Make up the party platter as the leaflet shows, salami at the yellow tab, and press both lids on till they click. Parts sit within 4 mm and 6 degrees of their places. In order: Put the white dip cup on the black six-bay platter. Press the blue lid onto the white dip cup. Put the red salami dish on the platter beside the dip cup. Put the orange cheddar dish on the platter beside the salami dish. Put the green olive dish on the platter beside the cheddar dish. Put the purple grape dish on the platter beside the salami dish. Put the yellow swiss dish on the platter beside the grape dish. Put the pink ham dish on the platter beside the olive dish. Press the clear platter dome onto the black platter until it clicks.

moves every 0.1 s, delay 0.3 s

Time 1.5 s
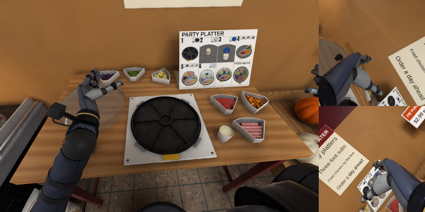C548 R611555321429486569570479568096t515488623i521606624m504606625r487607622l472604602e601614213 L461567340556485581582500443096t515512623i521394624m504394625r487393622l472396602e419628239 E483547

hold
R500498500 L500498500
R500494500e500494500 L500494500e500494500
R500489500e499488500 L500488500e500488499
R500483500e498483500 L500483499e500482499
R500479499e500479500 L500479499e500480500
R499474500e503476499 L500475500e500478504
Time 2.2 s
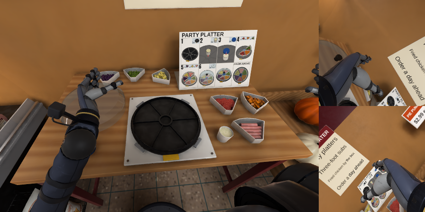C548 R611554322429486569570479569096t515488623i521606624m504606625r487607622l472604602e601614213 L461567340556485581582500443096t515512623i521394624m504394625r487393622l472396602e419628239 E483547

R499475500e504477500 L500475500e500478504
R500478500e501479500 L500479500e500480501
R500480500e500480500 L500480500e500480500
R500480500e500480500 L500480500e500480500
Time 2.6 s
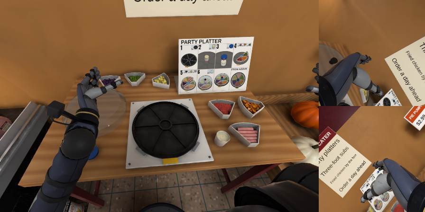C548 R611553322429486569570479569096t515488623i521606624m504606625r487607622l472604602e602613213 L461566340556485581582500443096t515512623i521394624m504394625r487393622l472396602e419628240 E483547

R500479500e500480500 L500479500e500480500
R500479500e500479500 L500479500e500479500
R500479500e500479500 L499479500e500479500
R500481500e499481500 L499481500e500480499
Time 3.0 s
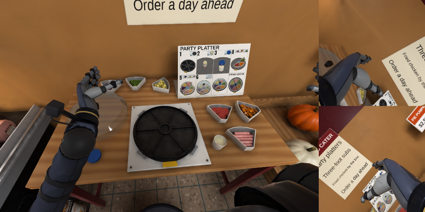C548 R611553322429486569570479569096t515488623i521606624m504606625r487607622l472604602e602613213 L461566340556485581582500443096t515512623i521394624m504394625r487393622l472396602e419628241 E483547

R500481500e499481500 L500481500e500481499
R500479500e500480500 L500480500e500480500
R500480500e499480500 L500480500e500480500
R500480499e500480500 L500479500e500480500
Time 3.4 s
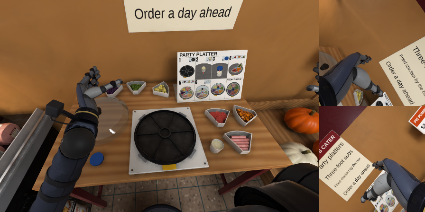C548 R611553322429486569570479569096t515488623i521606624m504606625r487607622l472604602e602613213 L461566340556485581582500443096t515512623i521394624m504394625r487393622l472396602e419628240 E483547

R500481499e499481500 L500481500e500480499
R500480500e499480500 L500481500e500480499
R500482500e498481500 L500482500e500480497
R500487500e495484500 L500486499e500482495
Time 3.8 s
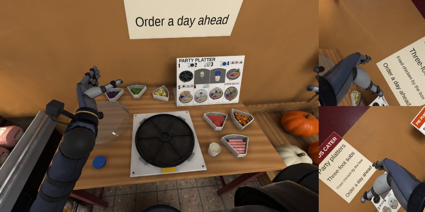C548 R611553321429486569570479569096t515488623i521606624m504606625r487607622l472604602e602613213 L461566340556485581582500443096t515512623i521394624m504394625r487393622l472396602e419628240 E483547

R500492500e496491500 L500493499e500489496
L500498500
hold
hold
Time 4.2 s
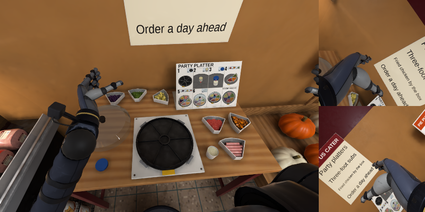C548 R611555321429486569570479568096t515488623i521606624m504606625r487607622l472604602e601615213 L461568340556485581582500443096t515512623i521394624m504394625r487393622l472396602e419628239 E483547

hold
hold
hold
Ri501500500r500495501
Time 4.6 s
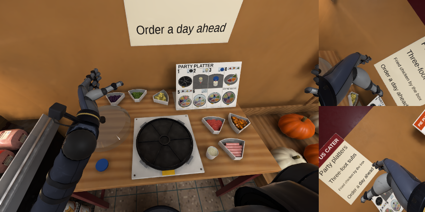C548 R611555321429486569570479569096t515488623i521606624m504606625r487607622l472604602e601615213 L461568340556485581582500443096t515512623i521394624m504394625r487393622l472396602e419628239 E483547

Rm501500500r500472499l501485506
Ri502500500m502500500r501440477l505454502
Rr502442452l507437477
Rr505468448l506454454
Rr502494469l504483460
Rr500500490l501499482
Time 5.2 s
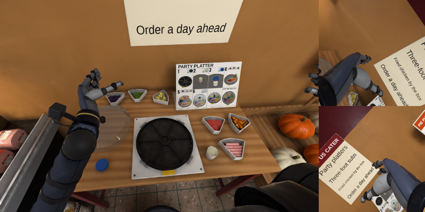C548 R611555321429486569570479569096t515488623i523605624m505606625r485557610l473570608e601614213 L461568340556485581582500443096t515512623i521394624m504394625r487393622l472396602e419628239 E483547

Rr500500498l500501494
Rr500500498l500501497
Rl500501497 Li501500500r500505501
Lm501500500r500528499l501515506
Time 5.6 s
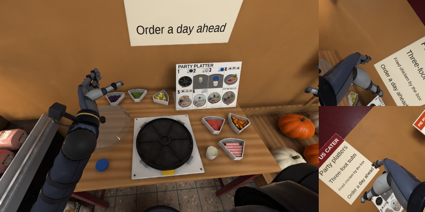C548 R611555321429486569570479569096t515488623i523606624m506606625r490540568l478538564e601614213 L461567340556485581582500443096t515512623i521394624m504394625r487393622l472396602e419628239 E483547

Rl501500499 Li502500500m502500500r501560478l505546502
Lr502558452l507563477
Lr504533448l506546454
Lr502507467l503517460
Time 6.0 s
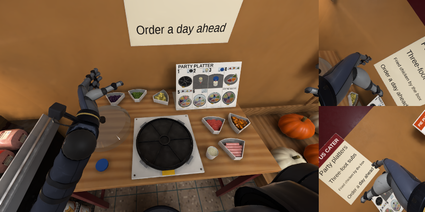C548 R611555321429486569570479569096t515488623i523606624m506606625r490540566l478539560e601614213 L461567340556485581582500443096t515512623i522395624m505394625r487413622l473405607e419628239 E483547

Ll501500479
Lr500500498
R500502501499500499500t500506501i500490501m500493500 Lt500494501i500510501m500507500r500500499l501500497
R500507503497500498500t500512501i500485501m500488500 Lt500488501i500515501m500512500
